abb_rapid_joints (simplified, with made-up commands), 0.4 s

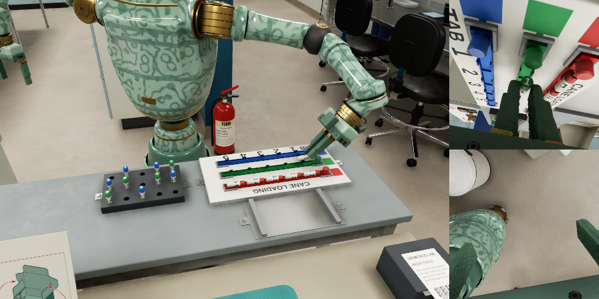R joints 14 123 -26 130 -91 64 -171, 319 -431 966, 0 0 -100, 0 -100 0, 110. L joints 118 116 -117 79 155 -97 -68, 270 606 905, 38 -54 -75, 82 58 0, 11. Torso joints 292. Base. Camera 1077 692 1457, -75 -32 -57, -39 92 0
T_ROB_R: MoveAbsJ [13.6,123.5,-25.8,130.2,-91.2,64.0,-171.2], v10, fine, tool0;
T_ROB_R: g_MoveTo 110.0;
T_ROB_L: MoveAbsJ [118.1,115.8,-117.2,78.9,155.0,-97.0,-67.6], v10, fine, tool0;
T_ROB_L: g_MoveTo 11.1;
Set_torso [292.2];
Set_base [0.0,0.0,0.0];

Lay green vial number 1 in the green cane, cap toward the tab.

T_ROB_R: MoveAbsJ [13.6,123.5,-25.9,130.2,-91.1,64.0,-171.2], v10, fine, tool0;
T_ROB_L: MoveAbsJ [119.0,115.2,-120.1,77.7,154.9,-95.5,-69.4], v40, fine, tool0;
T_ROB_L: g_MoveTo 0.0;
